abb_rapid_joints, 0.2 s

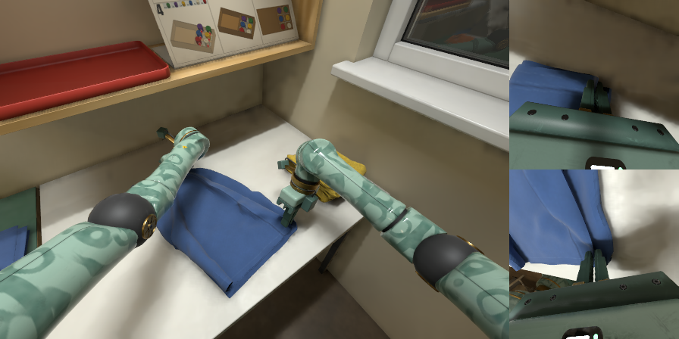R joints 54 17 -49 79 105 -124 44, 489 -89 788, -23 23 -95, 65 -69 -32, 5. L joints 65 -5 -8 26 -13 -81 89, 703 283 785, 35 55 -76, 75 -65 -12, 4. Torso joints 286. Base. Head 0 46. Camera 168 0 1322, 70 0 -72, 0 -100 0
T_ROB_R: MoveAbsJ [53.9,17.2,-49.2,78.8,104.8,-123.6,44.0], vmax, fine, tool0;
T_ROB_R: g_MoveTo 5.1;
T_ROB_L: MoveAbsJ [65.1,-5.5,-7.9,26.1,-13.3,-80.8,89.2], vmax, fine, tool0;
T_ROB_L: g_MoveTo 3.7;
Set_torso [285.9];
Set_base [0.0,0.0,0.0];
Set_head [0.0,45.9];

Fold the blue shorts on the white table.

T_ROB_R: MoveAbsJ [53.9,17.3,-49.7,79.6,103.6,-123.6,44.6], vmax, fine, tool0;
T_ROB_R: g_MoveTo 17.5;
T_ROB_L: MoveAbsJ [62.3,-5.0,-7.3,31.7,-12.3,-81.2,87.0], vmax, fine, tool0;
T_ROB_L: g_MoveTo 8.1;
